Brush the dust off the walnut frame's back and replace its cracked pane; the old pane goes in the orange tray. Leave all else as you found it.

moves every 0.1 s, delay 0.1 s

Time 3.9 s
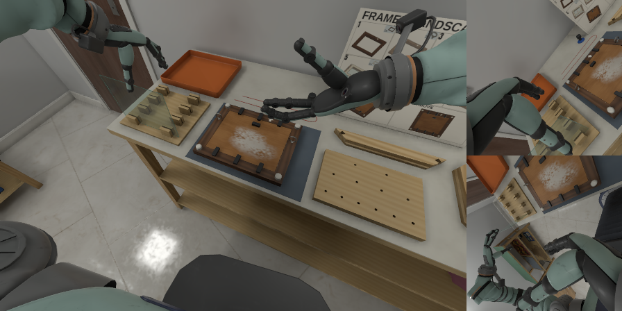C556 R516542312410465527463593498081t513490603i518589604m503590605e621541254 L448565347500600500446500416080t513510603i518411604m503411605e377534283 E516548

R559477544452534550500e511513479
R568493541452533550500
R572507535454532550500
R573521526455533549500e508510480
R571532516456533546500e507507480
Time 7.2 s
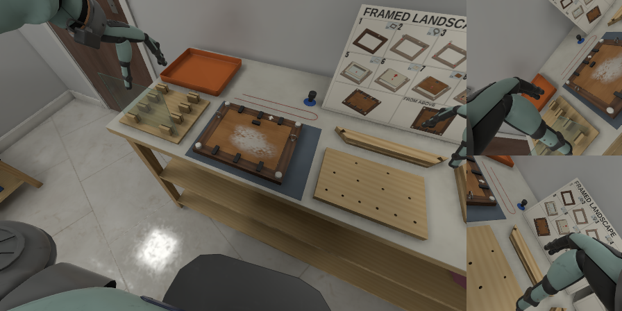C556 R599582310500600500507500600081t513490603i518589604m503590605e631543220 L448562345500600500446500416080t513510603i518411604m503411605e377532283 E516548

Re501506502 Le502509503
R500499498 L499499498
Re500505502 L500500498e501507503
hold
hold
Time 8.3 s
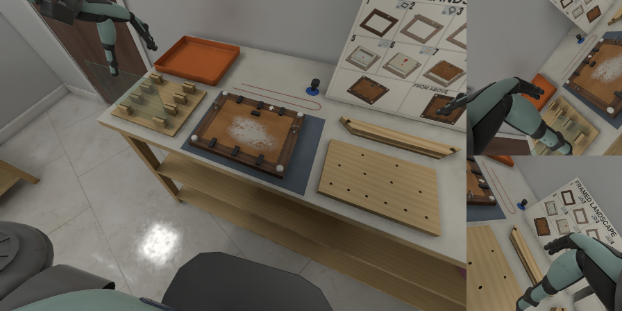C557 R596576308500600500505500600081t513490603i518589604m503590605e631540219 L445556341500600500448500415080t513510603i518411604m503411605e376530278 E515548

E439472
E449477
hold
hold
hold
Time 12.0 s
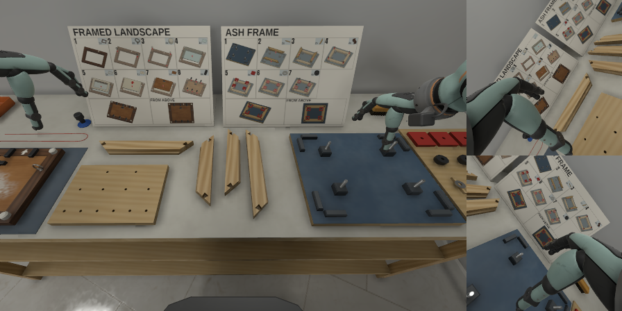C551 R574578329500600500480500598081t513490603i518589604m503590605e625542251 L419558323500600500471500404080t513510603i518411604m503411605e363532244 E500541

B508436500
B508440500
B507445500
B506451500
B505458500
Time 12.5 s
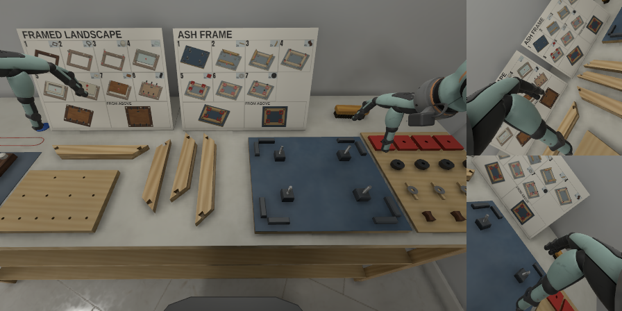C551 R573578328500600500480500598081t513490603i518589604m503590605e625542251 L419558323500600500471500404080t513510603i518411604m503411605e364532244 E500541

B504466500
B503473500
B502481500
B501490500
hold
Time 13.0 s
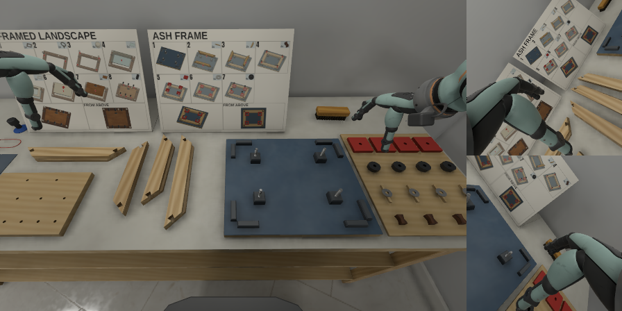C551 R573578328500600500480500598081t513490603i518589604m503590605e627542251 L418558323500600500471500404080t513510603i518411604m503411605e366532244 E500541

hold
hold
hold
hold
R504501508500501500500t500502501i500498501m500497500
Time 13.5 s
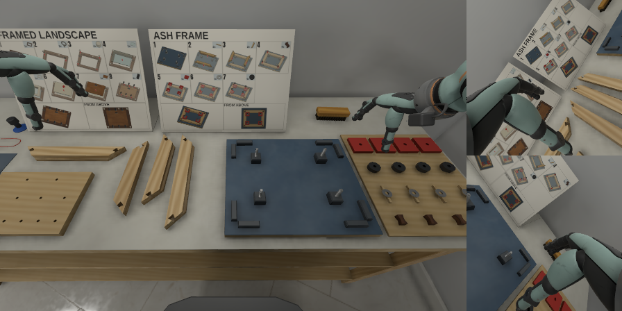C551 R574578328500600500480500598081t513490603i518589604m503590605e629542251 L419558323500600500471500404080t513510603i518411604m503411605e368532245 E500541

R505503519500503500500t500508501i500492501m500492500
R507506533500505500500t500511501i500489501m500488500
R510509545501506500500t500506500i500495500m500494500
R512511554501507500500t500505500i500496500m500495500
R514512558501508500500i500498500m500499500
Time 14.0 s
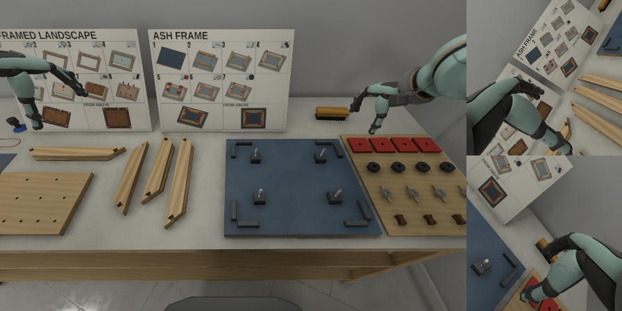C551 R577581343500600499486501599068t513499604i518579605m503579605e625550262 L419558323500600500471500404080t513510603i518411604m503411605e367532245 E500541

R514512559501509499500t500510501i500493501m500496500
R514512558502509499500t500503500i500499500m500499500
R512515555502508499500t500508500i500496500m500497500
R510519550502506499500t500496499i500502499m500499500
R507525540502504499500t500496500m500501500
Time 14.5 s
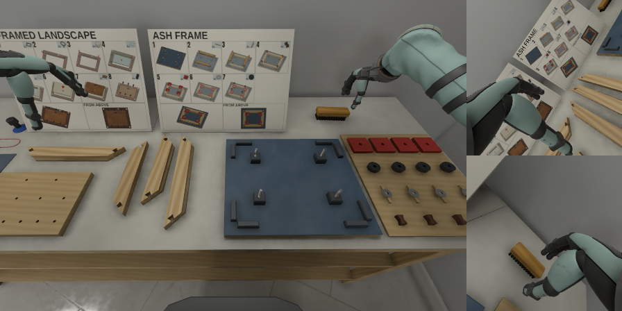C551 R584589375499600498501502600057t513506605i518575606m503576605e608559283 L419558323500600500471500404080t513510603i518411604m503411605e367532244 E500541

R504529529502503499500m500501500
R502526519t500498500
R501520511
R501510505
hold
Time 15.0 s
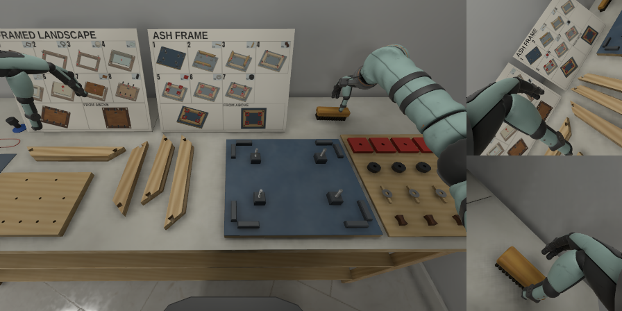C551 R586603390499600499506501600062t513502605i518577605m503577605e593563293 L419558323500600500471500404080t513510603i518411604m503411605e368532244 E500541

hold
R500499498
R500500498t500503500i500496500m500497500
R500503499t500508500i500490500m500492500
R499508499t500512500i500487500m500488500
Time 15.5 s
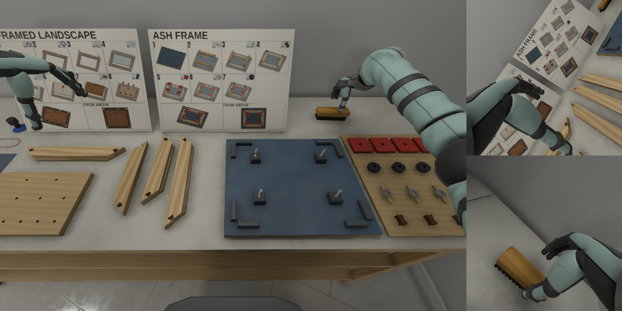C551 R586604390500600500506500600061t513503605i518576605m503576605e593563294 L419558323500600500471500404080t513510603i518411604m503411605e367532244 E500541

R499512498500499500500t500511500i500488500m500488500
R499513498t500509500i500495500m500495500
R499512499t500503500i500496500m500495500
R499510499t500499500
R499505498t500505499i500496499m500498499
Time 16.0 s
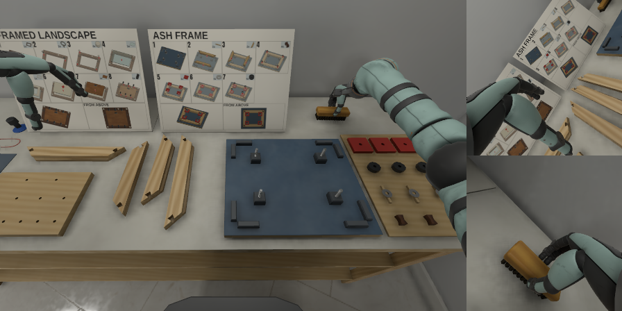C551 R586611391500600500505500600034t513515605i518562605m504562605e591566294 L419558323500600500471500404080t513510603i518411604m503411605e367532244 E500541

Rt501514497i500492498m500497498
Rt502520495i500489497m500495498
Rt502518496
Rt502518496i499488498m500493499
hold
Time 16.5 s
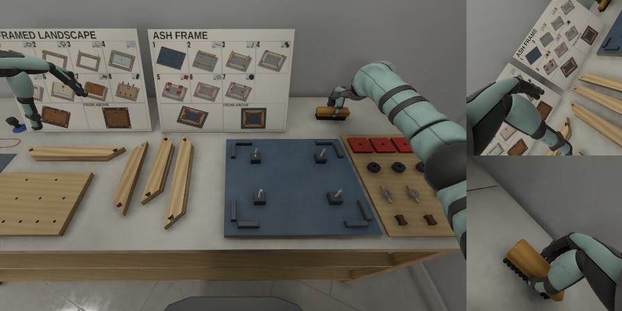C551 R586613391500600500505500600031t513517604i518560605m504561605e591567294 L419558323500600500471500404080t513510603i518411604m503411605e367532244 E500541

hold
R500497498
R501490495t501516496i500489497m500495498
R500481492t501514497i500490498m500496499
R500472489t500513497i500491498
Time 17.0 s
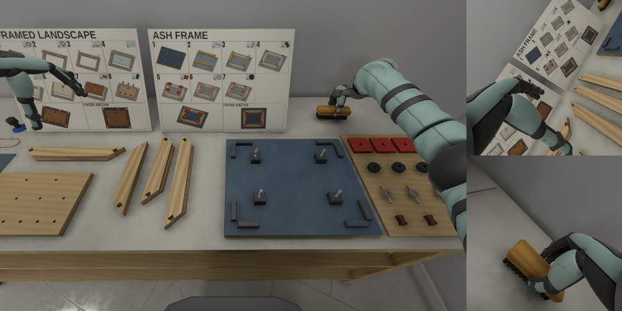C551 R586610390500600500505500600031t513517604i518560605m503561605e592567293 L419558323500600500471500404080t513510603i518411604m503411605e368532244 E500541

R500466487i500492498
R500464484500499500500
R498464479500498500500t501512498
R495470466500497500500t501513498e529489479
R492478453500495501500
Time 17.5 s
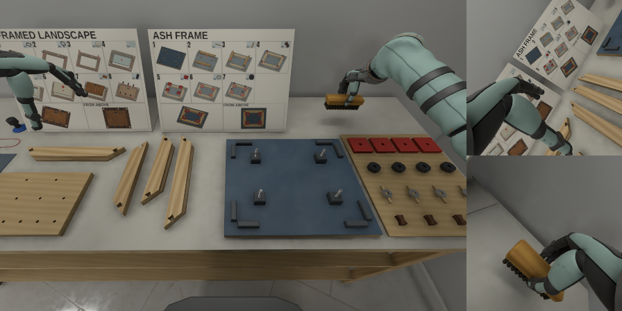C551 R585594383501600501504499600032t512517604i518560605m503561605e602562288 L419558323500600500471500404080t513510603i518411604m503411605e367532244 E500541

R490486443499493501500t502514497
R489491438499492501500
R488494437499492501500
R488494438498492501500
R488494443498493500500
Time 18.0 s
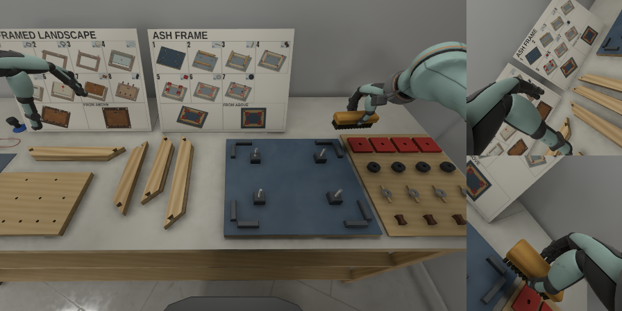C551 R579587350500600502490498599031t513517604i518560605m503561605e622556267 L419558323500600500471500404080t513510603i518411604m503411605e367532244 E500541

R489495448498494500500
R492496460498495501500
R495496473498496501500
R497497486
hold
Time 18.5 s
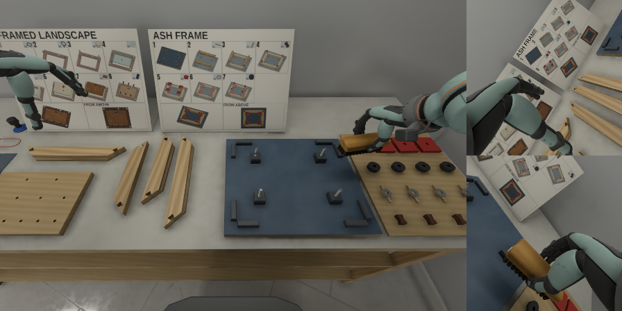C551 R575586328501600501481499598031t513517604i518560605m503561605e629545251 L419558323500600500471500404080t513510603i518411604m503411605e367532245 E500541

hold
hold
hold
B500503500
B500509500
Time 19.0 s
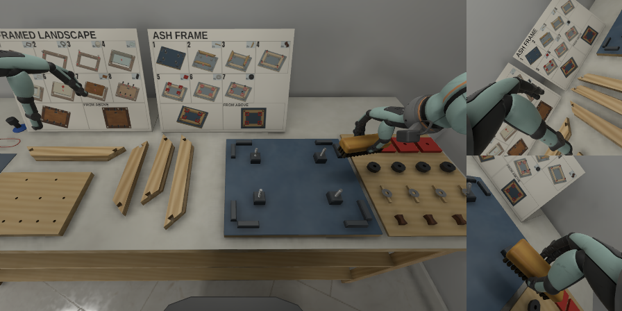C551 R574586328500600500481500598031t513517604i518560605m503561605e629545250 L419558323500600500471500404080t513510603i518411604m503411605e367532245 E500541

B500516500
B500522500
R496497499t500514497i499491498 B501529500
B501535500
B500540500
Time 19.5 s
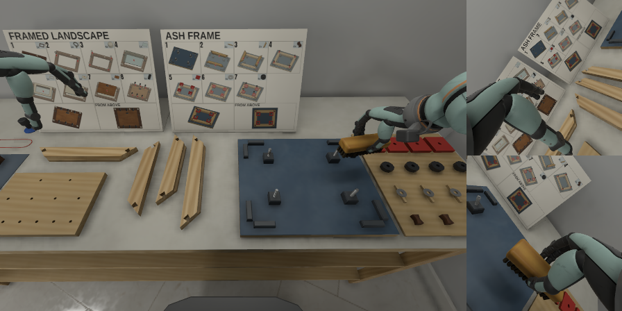C551 R574586328500600500481500598031t513517604i518560605m503561605e628545250 L419558323500600500471500404080t513510603i518411604m503411605e366532245 E500541

B500546500
B501551500
B501555501
B500560501
B500563500
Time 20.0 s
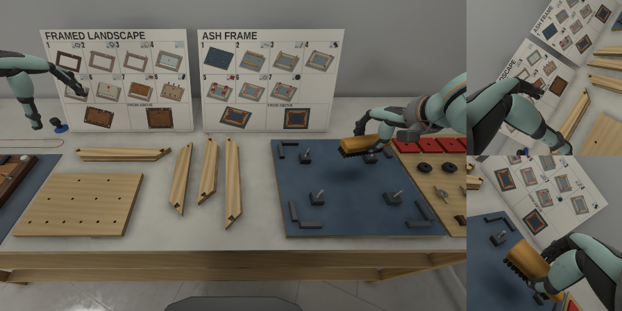C551 R574586328500600500481500598031t513517604i517560605m503561605e632545250 L419558323500600500471500404080t513510603i518411604m503411605e370532245 E500541

B501566500
B501568500
B501570500
B501571500
B501572501
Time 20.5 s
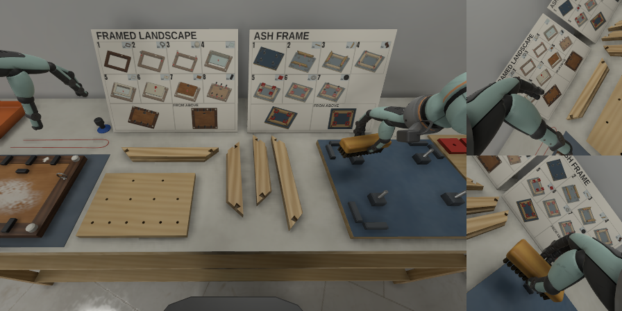C551 R574586328500600500481500598031t513517604i517560605m503561605e633545250 L419558323500600500471500404080t513510603i518411604m503411605e371532245 E500541

B500572501
B500571500
B501570500
B501568500
B501566500
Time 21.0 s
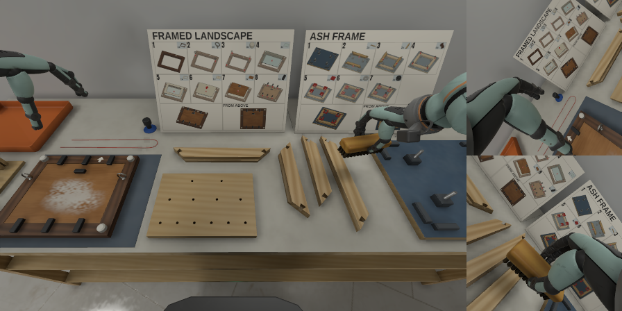C551 R574586328500600500481500598031t513517604i517560605m503561605e633545250 L419558323500600500471500404080t513510603i518411604m503411605e371532245 E500541

B501563500
B501559500
B500554500
B500550500
B500545501
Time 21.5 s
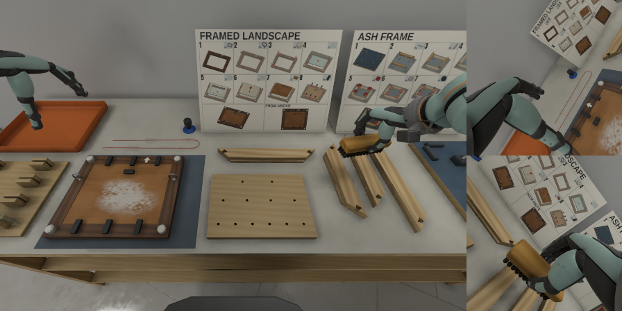C551 R575585328500600500481500598031t513517604i517560605m503561605e630545250 L419558323501600500471500404080t513510603i518411604m503411605e368532244 E500541

B501540501
B501534500
B500528500
B500522500
B500515500
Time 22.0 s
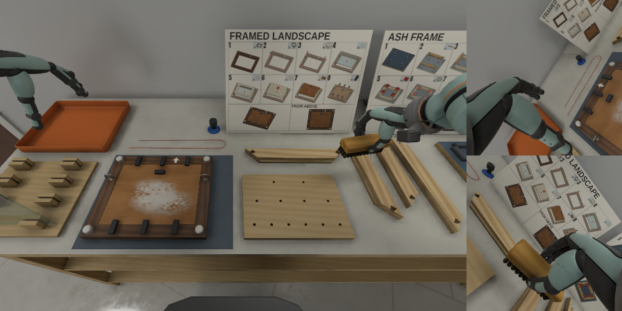C551 R575586328500600500481500598031t513517604i517560605m503561605e632545250 L419558323501600500471500404080t513510603i518411604m503411605e370532244 E500541

B500508500
hold
hold
hold
hold
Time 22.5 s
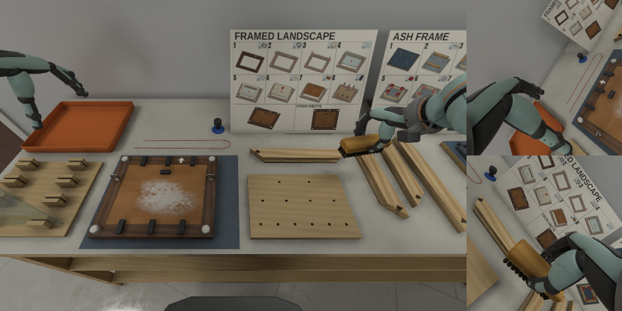C551 R574586328500600500481500598031t513517604i517560605m503561605e629545250 L419558323500600500470500404080t513510603i518411604m503411605e367532245 E500541

hold
R490498497500496500500
R480499495500491500500
R468500492501486500500
R458500490501482501500
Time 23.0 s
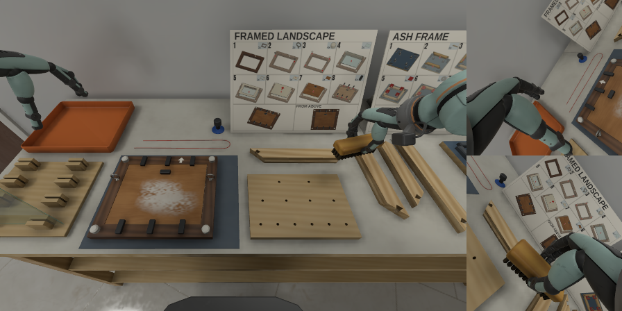C551 R570586327500600500475500597031t513517604i517560605m503561605e629546252 L419558323500600500471500404080t513510603i518411604m503411605e367532245 E500541

R452499488500479501500
R449499488500478501500
R448499488501478501500
R449499488501477501500
R449499488500477501500
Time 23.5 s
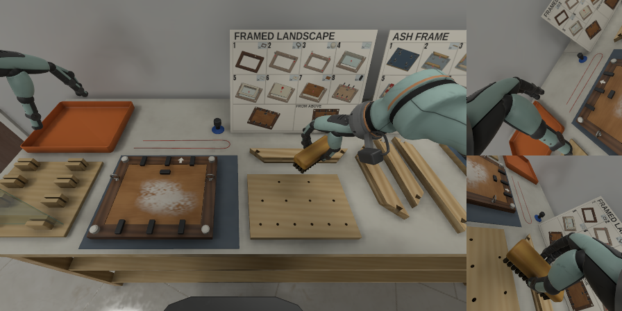C551 R544586321499600501440499580031t513517604i517560605m503561605e622556267 L419558323500600500471500404080t513510603i518411604m503411605e367532245 E500541

R449500488500478501500
R449500488500478502500
R449499488501477502500e463517531
R449499488501478501500e460516529
R449499487500478501500e457512527
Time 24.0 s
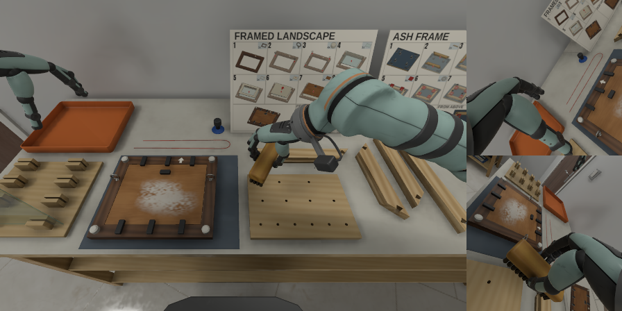C551 R513587315498600501410497543031t513517604i517560605m503561605e605564285 L419558323500600500471500404080t513510603i518411604m503411605e368532244 E500541

R450500488500478501500t500513498
R451501488501478502500
R453506490501482502500
R458512492500486501500
R466520495500491501500t500512498i500492499
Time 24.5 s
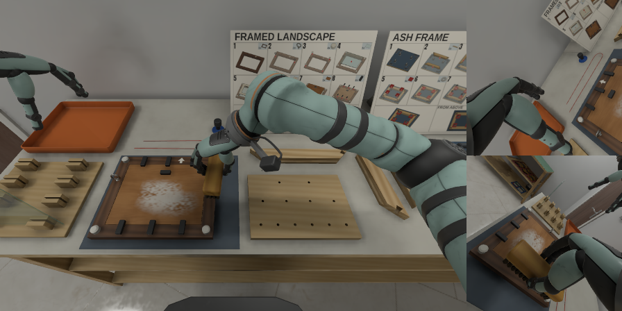C551 R485590309497600500400497506032t512517605i517560605m503561605e581569298 L419558323500600500471500404080t513510603i518411604m503411605e368532244 E500541

R473525497501496501500t500510498i500493499m501496499
R481523499501499501500m501497499e481521497
R488517500t501508498i500494498
R494509500t501507499i500495499m500498499
Rt501509499m500497499
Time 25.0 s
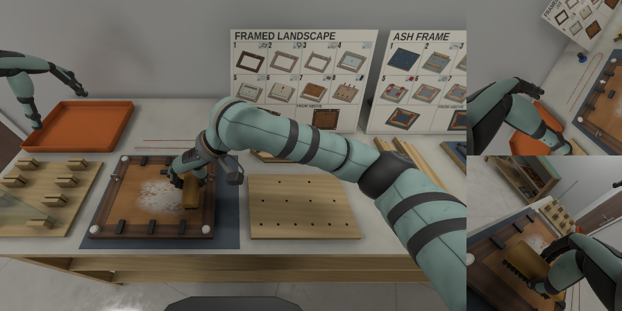C551 R473601308496600500400496499032t512516604i518560605m504561605e568577298 L419558323500600500471500404080t513510603i518411604m503411605e368532244 E500541

Rt502514497i500492498m500496499
Rt502519496i499489497m500494499
Rt502517496
Rt502517496i499489497
R502499499t502516497i500489498
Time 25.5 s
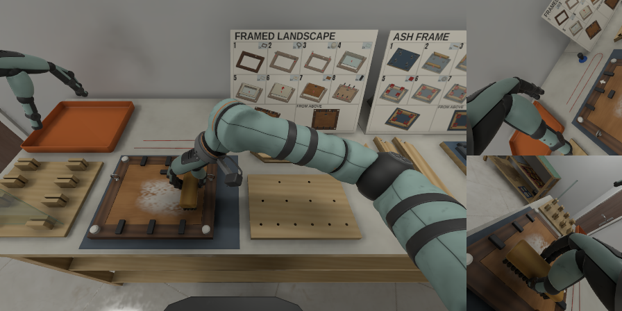C551 R473601308496600500400496499031t512517604i517560605m504561605e567578298 L419558323500600500471500404080t513510603i518411604m503411605e368532244 E500541

Rt502515497i500490498
Rt501514497
R501498499t501512498i500492498m500496499
Rt501511498
Rt501510499i500493499
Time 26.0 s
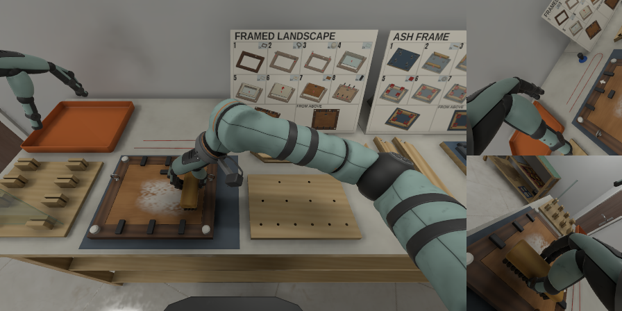C551 R473601308496600500400496499032t512516605i518560605m504561605e567578298 L419558323500600500471500404080t513510603i518411604m503411605e368532244 E500541

R502502499t501509499i500494499m500497499
R503509498500501498500
R503513498t501509499i500495499
R502514498499501499500t501507499m500498499
R496509498i499496499
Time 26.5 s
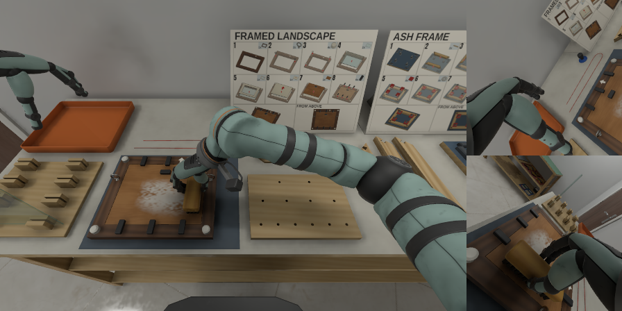C551 R474606308498600500400498500032t513516605i518560605m504561605e568580297 L419558323500600500471500404080t513510603i518411604m503411605e368532244 E500541

R487503499t501506499
R478501500t501509499m500498500
R469500499t501514498i500494499m500497500
R464500499t501520496i500490498m500496499
R463500499501500500500t501519496
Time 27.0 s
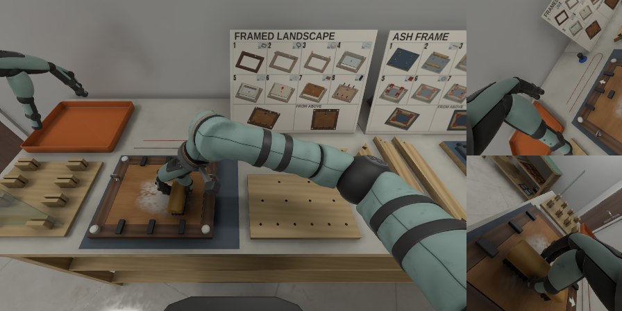C551 R462608308498600499400498501032t513515605i517559605m504560605e558580298 L419558323500600500471500404080t513510603i518411604m503411605e368532245 E500541

R464499499t501515497i500491498
R464499499t501513497i500493498m500497499
R463499499t501511498i500494499
R463499499t501510498i500495499m500498500
R467499498t502514498i500493499m500497500
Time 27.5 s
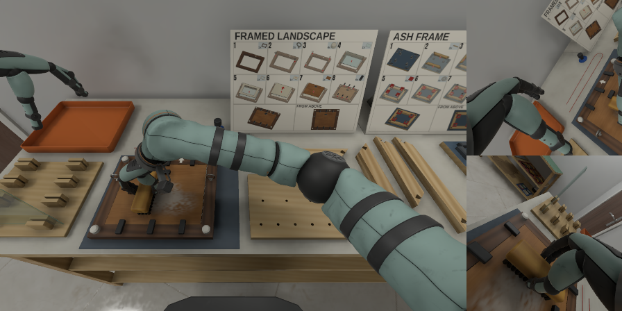C551 R442608308499600499400499501032t512515605i518559605m504560605e539576297 L419558323500600500471500404080t513510603i518411604m503411605e368532245 E500541

R474499498t502515497e474490493
R488499499e489488500
R507499500t501512498m500497499e509490507
R523499500t501510499i499494499e524495511
R534499500t500509499m500497499
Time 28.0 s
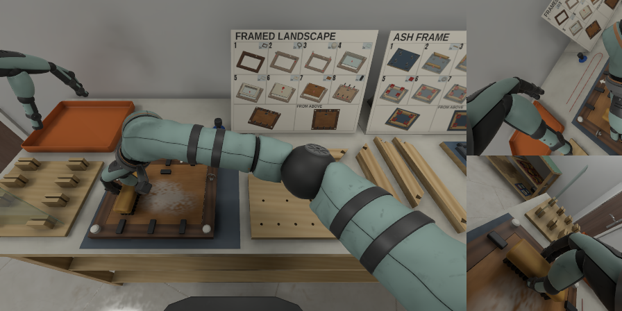C551 R435608308499600500400499501032t513516604i518560605m504561606e531571296 L419558323500600500471500404080t513510603i518411604m503411605e368532245 E500541

R539500499t500508499i500495499m500498499
R540500499t500507499
R539499499t500506499i500496499e535510502
R539499499i500495499
R540500499t501509498i500494498m500497499
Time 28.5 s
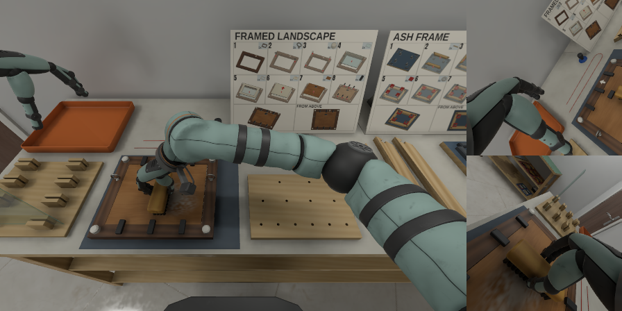C551 R456608308498600500400498501032t513516605i518560605m504561605e550573300 L419558323500600500471500404080t513510603i518411604m503411605e368532245 E500541

R539499499t501513498i500492498m500496499
R536499500t501516497i499490498m500495499
R529499500t502519495i499488497m500493498
R520494499t502519496i499487497
R511485499t501517496i500488497m500494498
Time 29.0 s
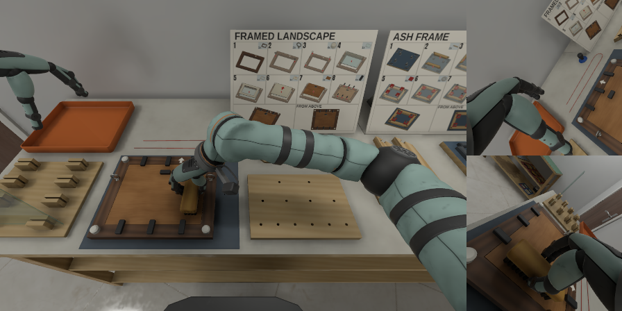C551 R473608308498600500400498501031t513517604i517560605m504561605e568575299 L419558323500600500471500404080t513510603i518411604m503411605e368532244 E500541

R507474499t501515497
R508464500500502500500t501513497i500490498m500495499
R522465503500507500500t501512498i500491498m500496499
R541475506499515500500t500511498i500492498
R555485509499521500500e549489486
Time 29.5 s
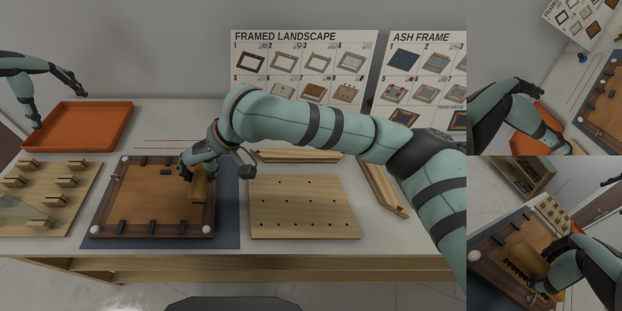C551 R482593309498600500400498509032t513516605i518560605m503561605e575565300 L419558323501600500471500404080t513510603i518411604m503411605e368532244 E500541

R561491511499524499500t500510498i500493499m500497499e553492479
R562494512500525499500t501511498
R562494512500525499500t501512498
R562495511499524499500
R563495511499525499500
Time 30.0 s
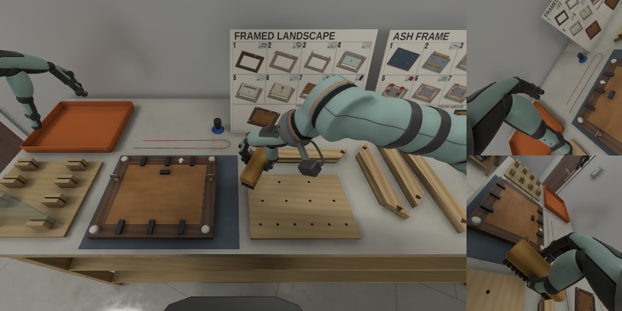C551 R511589315498600501412498548032t513516605i518560605m503561605e603558288 L419558323500600500471500404080t513510603i518411604m503411605e367532244 E500541

R563495512500525499500
R563495512500525499500t501510498
R563494512499525499500
R563494512500525499500
R560495511500524499500
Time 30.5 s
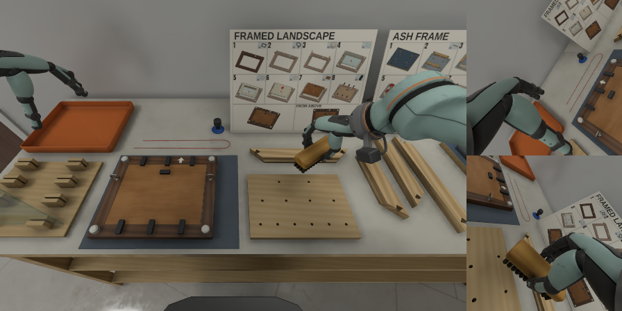C551 R548587323499600500447499585032t513516604i518560605m503561605e623548266 L419558323500600500471500404080t513510603i518411604m503411605e367532244 E500541

R556495510500523499500t501512498i499492498m500496499
R547496509500519499500t501513498
R533497506500513499500i499491498
R519497503500508499500
R508498501t501512498i500492498
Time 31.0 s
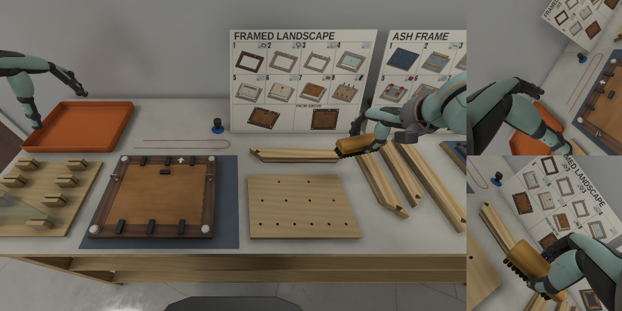C551 R572585328499600500479500598032t513516605i517560605m503561605e628539250 L419558323500600500471500404080t513510603i518411604m503411605e367532245 E500541

hold
Rt501510498i500493498
hold
hold
Rt501514497i500491498
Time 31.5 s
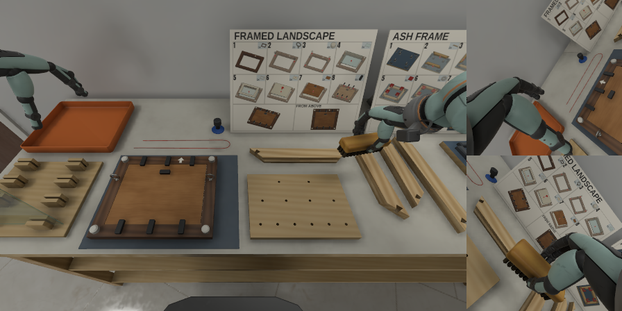C551 R574585328500600500480500598032t513516605i518560605m503560605e629538250 L419558323500600500471500404080t513510603i518411604m503411605e367532245 E500541

Rt501517497i500490498m500495499
Rt501518496i500489498
R499498498
Rt501515497i499490498
Rt501512498i499491498m500496499
Rt501509498i500493498
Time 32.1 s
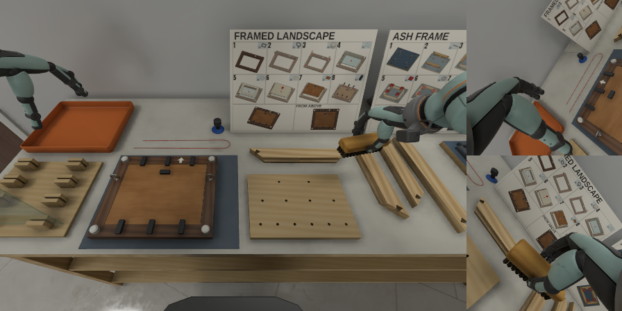C551 R573585328500600500480500598031t513517604i518560605m503561606e629538250 L419558323500600500471500404080t513510603i518411604m503411605e367532245 E500541

Rt501508499i500494499m500497499 B500497500
Rt501508499 B500491500
R502499499t501511498i500494499 B500483500
Ri500493498 B500476500
Rt501512498 B500470500
